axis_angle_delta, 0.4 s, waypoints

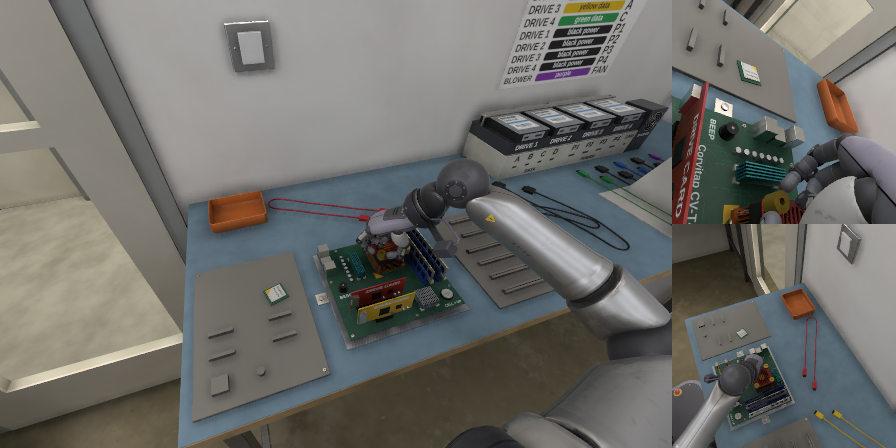R 405 -303 60, 0 0 -100, 78 63 0, 11, tips 14 23 91, 14 56 92, 6 37 62, -9 34 55. Base. Head -30 42. Camera 122 -44 476, 64 -37 -67, -50 -87 0

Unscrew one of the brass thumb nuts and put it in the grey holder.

position: 0.0 0.0 -0.2; rotation: -0.22 0.65 0.73 0.1; gripper: 0.3; thumb: 0.0 0.5 0.0; index: 0.1 -0.7 0.0; middle: 0.0 0.0 0.0; ring: 0.0 0.0 0.0
base: 0.1 0.1 0.0
head: -0.1 0.0
